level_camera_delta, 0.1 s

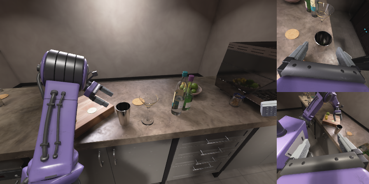R 192 127 85, -78 46 41, 30 -31 90, 94. L -171 362 518, 80 60 -3, -3 0 -100, 94. Camera 552, 0 52 85, 100 0 0

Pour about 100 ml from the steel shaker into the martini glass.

R500500500 L501518499500500497500
